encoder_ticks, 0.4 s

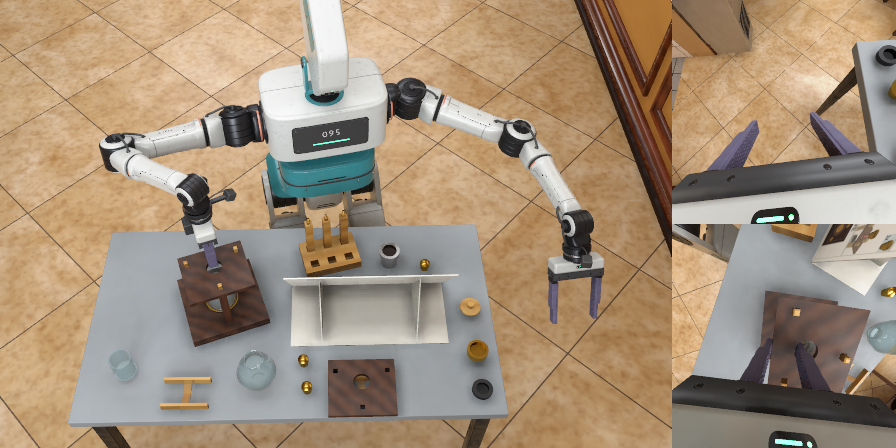R joints 116 83 -99 124 -78 102 -56, 334 -364 183, 1 0 -100, 99 14 1, 43. L joints 76 58 -77 54 -91 57 -11, 650 534 71, 50 -4 -86, -7 -100 0, 96. Torso joints 249. Base. Camera 1440 -228 1655, -61 11 -79, 20 98 -2
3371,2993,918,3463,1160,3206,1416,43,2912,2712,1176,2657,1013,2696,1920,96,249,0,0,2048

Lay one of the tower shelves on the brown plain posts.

3371,2992,918,3463,1160,3206,1416,62,2912,2712,1176,2657,1013,2696,1920,96,249,0,0,2048
